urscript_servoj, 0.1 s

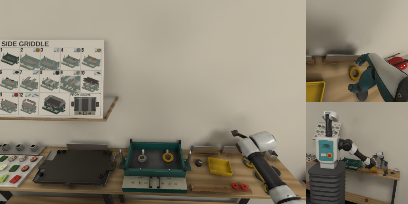R joints 16 47 75 20 -69 46, 459 -634 71, 0 1 -100, 60 -80 -1, 71, tips 15 4 124, 24 90 125, 7 90 125, -10 40 66, -21 39 59. Torso joints 391. Base. Head -13 28. Camera 87 -27 680, 85 -20 -49, -23 -97 0
servoj([0.2864, 0.8261, 1.3157, 0.3453, -1.1962, 0.7988])
rq_move(65)
set_thumb([0.015, 0.004, 0.124])
set_index([0.024, 0.090, 0.125])
set_middle([0.007, 0.090, 0.125])
set_ring([-0.010, 0.040, 0.066])
set_little([-0.021, 0.039, 0.059])
set_torso([0.391])
set_base([0.000, 0.000, 0.0000])
set_head([-0.2281, 0.4913])

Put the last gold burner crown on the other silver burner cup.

servoj([0.3535, 0.7914, 1.1414, 0.2688, -1.1343, 0.8314])
rq_move(64)
set_middle([0.007, 0.091, 0.125])
set_base([0.000, 0.000, -0.0001])
